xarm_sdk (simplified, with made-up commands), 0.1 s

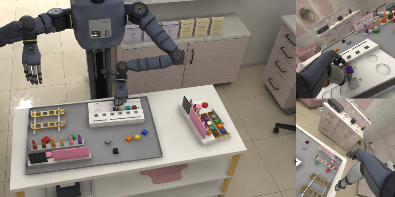R 502 -325 409, 0 0 -100, 100 0 0, 96, tips 15 -12 123, 21 106 124, 4 106 125, -13 107 122, -28 104 102. L 429 32 47, 18 -20 -96, -98 7 -19, 19, tips 16 -23 124, 15 -69 126, 7 -44 64, -10 -42 56, -22 -41 51. Base. Camera 1764 -155 1468, -68 19 -71, 22 97 5
right.set_servo_cartesian([502.1, -325.2, 409.0, -180.0, 0.0, 90.0])
right.set_gripper_position(850)
right.move_thumb(14.9, -12.0, 123.1)
right.move_index(21.1, 105.6, 124.2)
right.move_middle(3.9, 106.3, 125.3)
right.move_ring(-12.5, 106.7, 121.6)
right.move_little(-28.1, 104.4, 102.2)
left.set_servo_cartesian([428.6, 32.2, 46.8, -168.6, -10.8, -96.0])
left.set_gripper_position(164)
left.move_thumb(15.8, -23.1, 124.0)
left.move_index(15.1, -69.0, 125.7)
left.move_middle(6.8, -44.3, 63.9)
left.move_ring(-10.0, -42.5, 56.4)
left.move_little(-21.9, -41.2, 51.3)
base.move(0.0, 0.0, 0.0)

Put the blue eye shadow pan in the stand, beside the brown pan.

right.set_servo_cartesian([502.2, -325.2, 409.1, -180.0, 0.0, 90.0])
left.set_servo_cartesian([439.5, 39.3, 63.5, -169.3, -8.9, -98.3])
left.set_gripper_position(207)
left.move_thumb(14.8, -20.1, 124.0)
left.move_index(15.1, -73.8, 125.7)
left.move_middle(6.8, -42.9, 70.2)
left.move_ring(-10.0, -40.5, 62.4)
left.move_little(-20.9, -39.2, 56.3)
